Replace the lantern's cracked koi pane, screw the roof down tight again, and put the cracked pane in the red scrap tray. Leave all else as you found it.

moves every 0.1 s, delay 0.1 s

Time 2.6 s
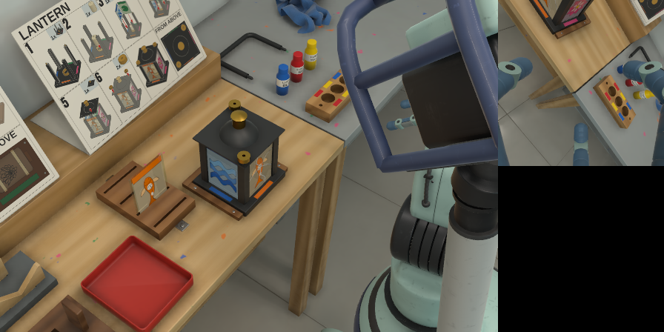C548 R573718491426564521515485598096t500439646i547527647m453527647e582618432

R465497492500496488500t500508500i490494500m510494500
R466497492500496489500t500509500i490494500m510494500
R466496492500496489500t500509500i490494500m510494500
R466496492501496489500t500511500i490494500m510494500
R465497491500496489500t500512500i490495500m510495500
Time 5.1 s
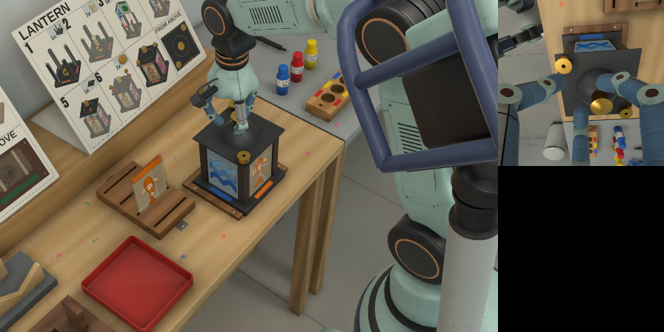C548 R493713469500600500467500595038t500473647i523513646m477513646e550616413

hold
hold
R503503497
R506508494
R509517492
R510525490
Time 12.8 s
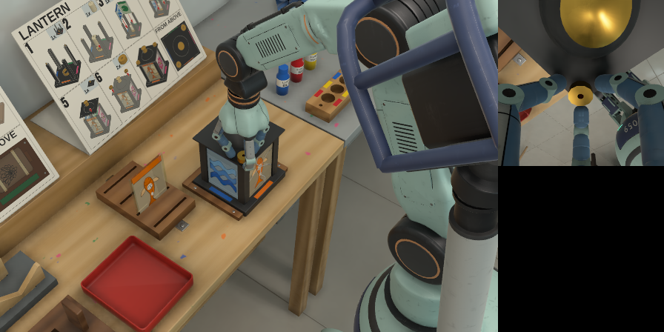C548 R498731464500600500593500464035t500474647i522513646m478513647e548617415

R500500500500520500500
hold
hold
Rt500506500i496498500m504497500
hold
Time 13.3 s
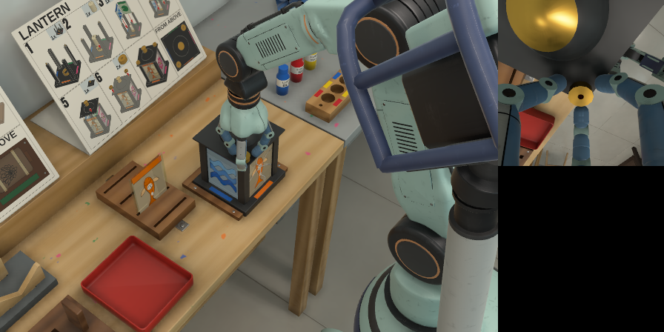C548 R498732464500600500582500442033t500475647i521512646m479513647e548617415

Rt500506500i496498500m504497500
R500500500500499500500t500506500i496498500m505497500
Rt500501499i496498500
R500500500500497500500t500500499i496498500m501500500
R500500500500486500500t500506498i497498499m505497498
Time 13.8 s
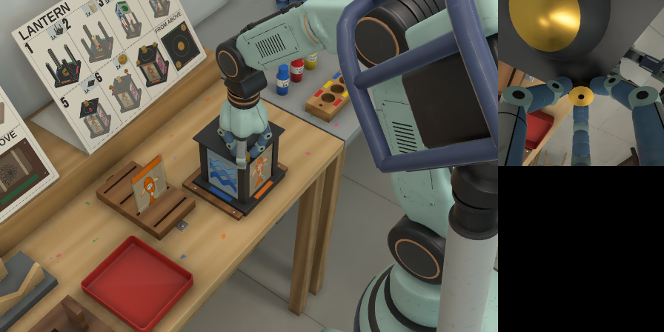C548 R498731464500600500582500443023t500480647i517510647m483510647e547617415

R500500500500474500500t500513495i490494494m512493493
R500500500500461500500t500518492i483489489m520489488
R500500499500450500500t500518491i481488488m522488487
R501500499500446500500m522489488
R501499500500445500500
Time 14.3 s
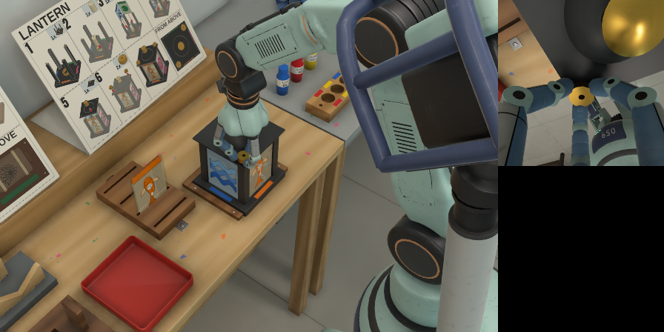C548 R498732464500600500600500508019t500482647i515510646m484508646e547617415

R501499500500445500500
R501499500500445500500
R501499500500445500500
R500499501500445500500i482487488m521491488
R500499501500446500500
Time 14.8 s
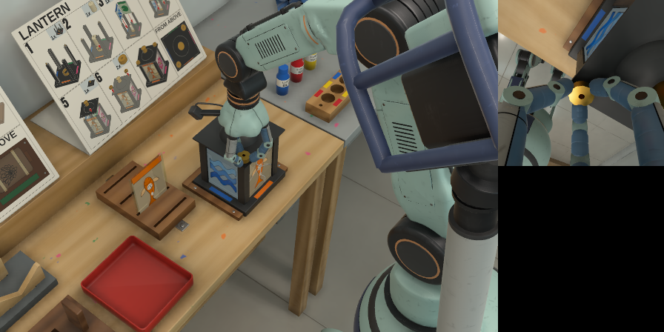C548 R498732464500600500543500590019t500482647i515510646m484508646e548617415

R500499501500445500500
R500499501500445500500
R500499500500445500500
R500499500500446500500
R500499501500446500500
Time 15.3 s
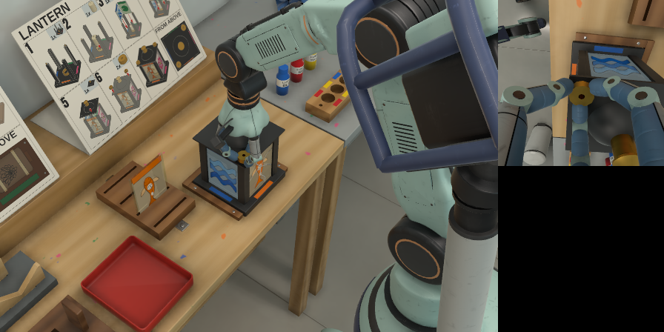C548 R498731464500600500444500583019t500482647i515509646m484508646e548617415

R500499501500445500500t500517492i482486488m521492488
R499499500500446500500
R499499500500445500500
R499499500500445500500
R499499500500446500500
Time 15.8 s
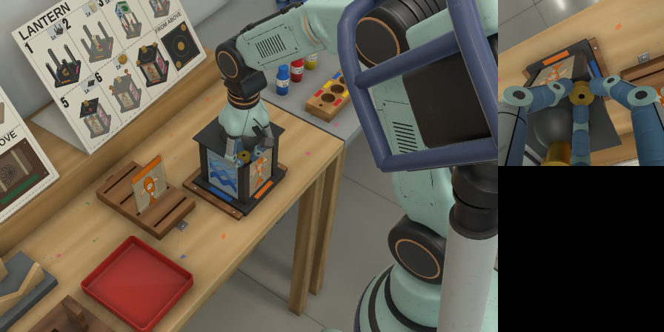C548 R498731464500600500400500493019t500482647i516508646m485509646e548617415

R500499499500445500500
R500499499500445500500
R500499499500446500500
R500499499500446500500i480490488m519489488
R500499499500444500500
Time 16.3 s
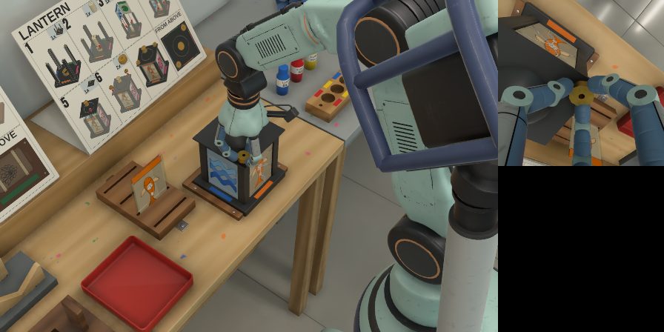C548 R498731464500600500456500410019t500482647i517506646m486511646e548617415

R500499499500445500500i479491488m518487488
R500499499500447500500
R500499499500455500500
R500499499500466500500
R500499499500481500500
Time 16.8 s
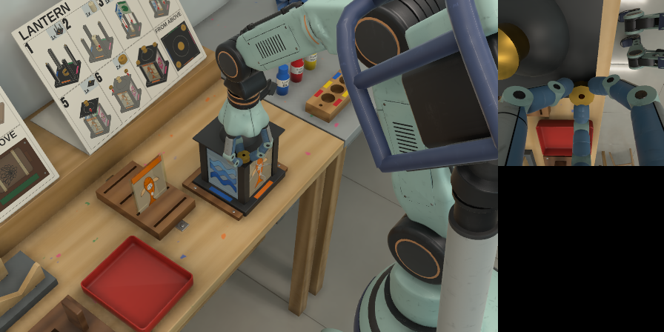C548 R498731464500600500552500415019t500482647i516508646m485509646e548617415

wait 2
Rt500513494i484493492m515491492
Rt500504499i494497498m505497498
Rt500499500i501500500m499500500
R500499499500503500500t500497500i503501500m497502500
R500499499500514500500t500496499i504502499m496502499
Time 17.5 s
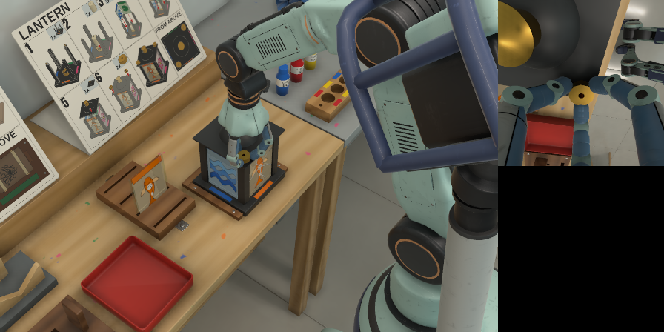C548 R498731464500600500556500417023t500480647i518509647m483510647e548617415

R500499500500527500500t500494499i505504500m495503500
R500500500500541500500
R500500500499550500500t500498500i501502500
R500500500499553500500i500501500
R500499500500555500500
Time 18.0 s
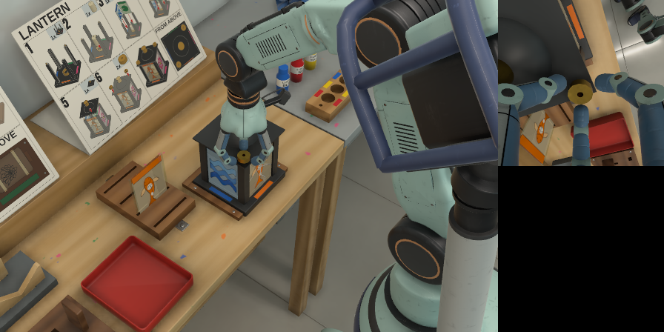C548 R498731464500600500490500400034t500474647i522512646m478513647e548617415

R500499500500555500500
R500500500500555500500
R500500500500554500500
R500500500500554500500
R500500500500555500500
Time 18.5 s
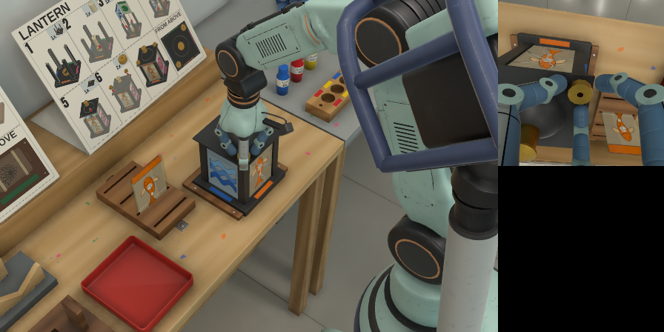C548 R498731464500600500409500459034t500475647i522513646m478513647e548617415

R500500500500554500500
R500500500500555500500
R500500500500555500500
R500500500500554500500
R500500500500554501500
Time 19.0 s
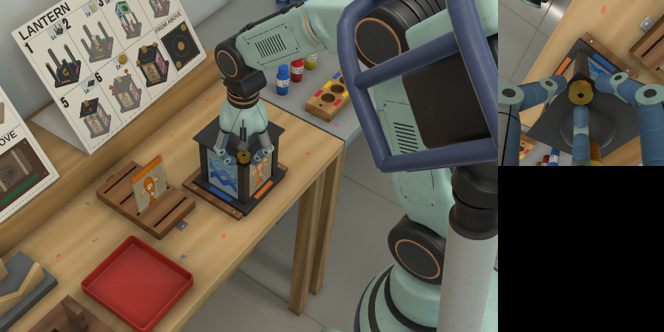C548 R498731464500600500419500558034t500475647i522513646m478513647e548617415

R500500500500554501500
R500500500500554500500
R500500501500554500500
R500501500500556500500
R500501500500555500500
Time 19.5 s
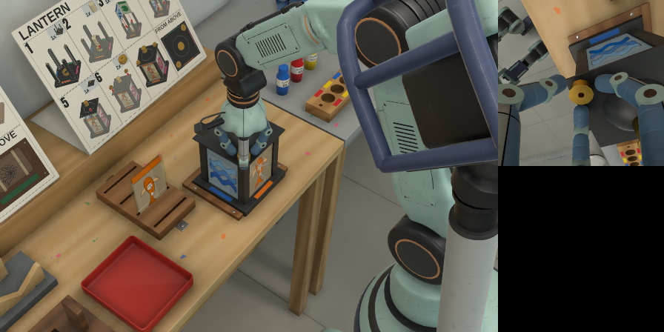C548 R498731464500600500509500600034t500475647i522513646m478513647e548617415

R500500500500554500500
R500500500500555500500
R500500500500555500500
R500501500500555500500
R500501500501554500500
